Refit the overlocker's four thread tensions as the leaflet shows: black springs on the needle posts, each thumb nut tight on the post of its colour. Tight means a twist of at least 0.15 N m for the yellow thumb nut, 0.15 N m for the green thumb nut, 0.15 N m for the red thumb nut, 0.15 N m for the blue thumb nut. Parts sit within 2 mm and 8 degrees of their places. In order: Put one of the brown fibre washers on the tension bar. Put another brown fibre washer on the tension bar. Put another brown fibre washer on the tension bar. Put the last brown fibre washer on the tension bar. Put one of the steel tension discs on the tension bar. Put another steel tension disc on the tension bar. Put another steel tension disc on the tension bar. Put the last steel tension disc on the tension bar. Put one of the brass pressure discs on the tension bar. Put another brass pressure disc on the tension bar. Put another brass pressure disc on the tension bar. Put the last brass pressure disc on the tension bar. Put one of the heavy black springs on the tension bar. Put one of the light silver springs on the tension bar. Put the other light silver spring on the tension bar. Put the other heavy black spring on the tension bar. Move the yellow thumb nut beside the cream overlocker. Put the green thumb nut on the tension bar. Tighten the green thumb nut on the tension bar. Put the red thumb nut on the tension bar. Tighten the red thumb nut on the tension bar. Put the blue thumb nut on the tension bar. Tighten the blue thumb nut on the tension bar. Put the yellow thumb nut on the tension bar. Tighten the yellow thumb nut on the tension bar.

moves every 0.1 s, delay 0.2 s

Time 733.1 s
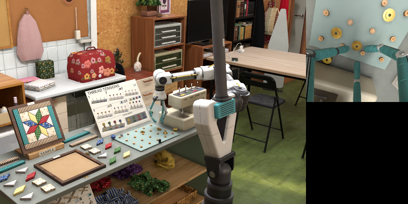C518 R515712814501600500440500580037t500475700i521513700m479513700e605628803

hold
hold
R500507499
R499515499
R499521499
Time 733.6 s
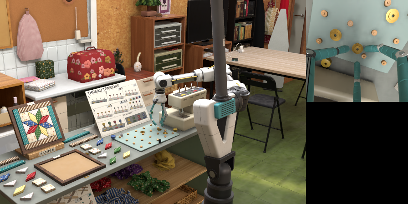C518 R515714814500600500440500580037t500475700i521513700m479513700e605628803

R499520499500500501500
R500515499
R501511499
R500506499
hold
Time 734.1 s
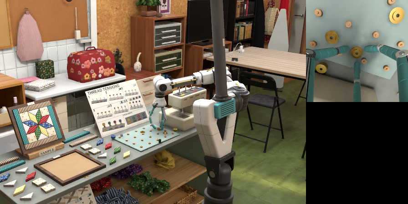C518 R515721814500600500440500580037t500475700i521513700m479513700e605632803

hold
Rt500504500i497498500m503498500
Rt500506500i495497500m505497500
hold
Rt500507499i495497500m505497500
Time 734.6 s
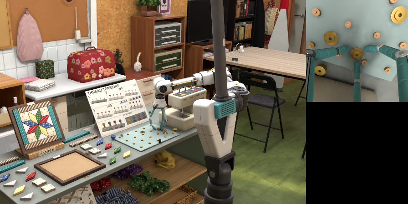C518 R515723814500600500440500580036t500475700i520512700m479512700e605633803

Rt500507499i495497500m505497500
Ri499500500m501500500
Rt500501500m500501500
Rt500503499i493497498m507497498
Rt500506498i489494497m511495497
hold
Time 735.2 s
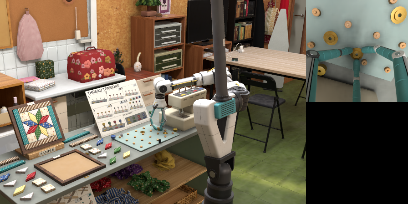C518 R515723814500600500440500580024t500482699i516509700m483509700e605633803

Rt500506498i491495497
Rt500505499i492496497m509495497
Rt500506498i490495496m510495496
Rt500507498i489494496m512494496
Rt500508497i488494495m513493495
R501499498
R501496498
R501489498
R501480499
R500467499e503485499
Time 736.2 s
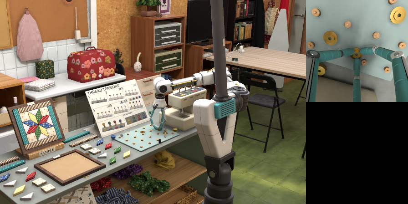C518 R515722814500600500440500580016t500486698i512507699m486508699e605633803

R501455500500499500500
R503444500500497499500
R504436501500496500500
R505432501500496500500
R505429501500496500500e503474496
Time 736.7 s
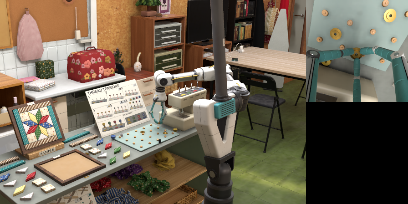C518 R515707815500600500439500579016t500486698i512507699m486508699e607625803

R506429502499496499500e501473495
R509430503500496499500e502471494
R513431505500496499500
R519433508500496499500
R526437513500496500500
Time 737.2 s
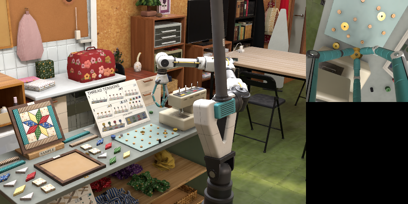C518 R517681816499600500435500576016t500486698i512507699m486508699e609616801

R533443518500496500500
R541452522500496500500
R547462525500496499500e527494496
R547475525500497499500e527498497
R542485522500497499500
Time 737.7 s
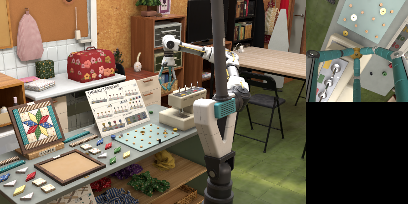C518 R530655823499600500430499572016t500486698i512507699m486508699e617608799

R532494516
R521502510
R511505504
hold
hold
